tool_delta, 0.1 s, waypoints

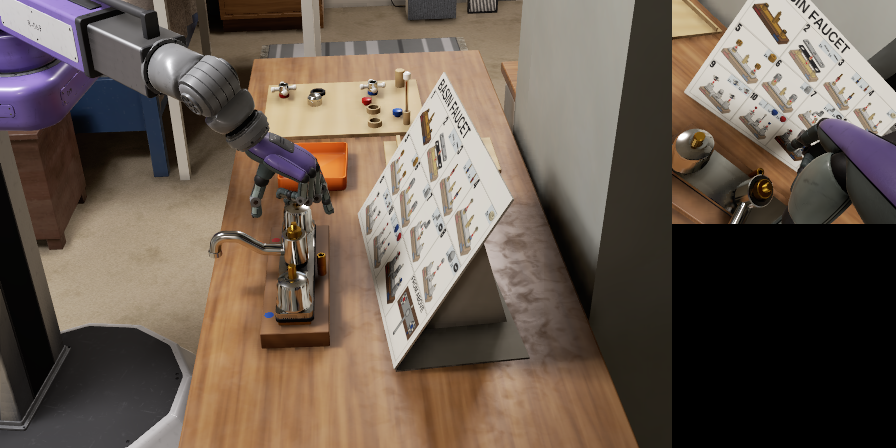R -91 676 1130, -5 100 -4, 100 5 1, 63, tips 15 -7 123, 17 102 119, 5 41 96, -8 31 78, -18 32 70. Camera 824, -2 53 85, 100 4 0

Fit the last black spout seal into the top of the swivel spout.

R505501498500501500498t500501500i498499500m500495491r500500499l500500500
